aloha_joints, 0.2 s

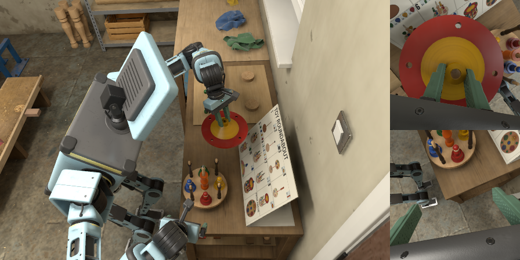R joints 122 76 -63 118 124 -87 -36, 412 -280 255, 4 54 -84, 100 -9 -1, 110. L joints 134 41 -70 110 97 -95 31, 498 138 278, 25 -22 -94, -65 -76 0, 29. Torso joints 317. Base. Camera 550 -625 1190, -14 61 -78, 99 14 -6
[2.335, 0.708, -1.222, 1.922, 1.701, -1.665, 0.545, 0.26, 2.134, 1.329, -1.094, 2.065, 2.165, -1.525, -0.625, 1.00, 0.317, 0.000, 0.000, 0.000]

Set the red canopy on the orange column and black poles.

[2.369, 0.576, -1.223, 1.925, 1.700, -1.675, 0.691, 0.00, 2.134, 1.331, -1.094, 2.066, 2.166, -1.525, -0.626, 1.00, 0.317, 0.000, 0.000, 0.000]
